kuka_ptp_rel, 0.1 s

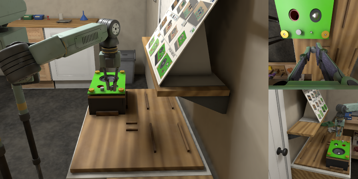R joints 71 112 -70 120 -62 95 -37, 601 -33 183, 0 0 -100, 100 2 0, 16. Torso joints 617. Base. Camera 680 -913 590, 2 90 -44, 100 -2 0

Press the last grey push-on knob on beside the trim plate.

PTP_REL {A1 -1.58, A2 -1.56, A3 0.30, A4 0.71, A5 -1.02, A6 0.78, A7 2.21}
GRIP(0.0)
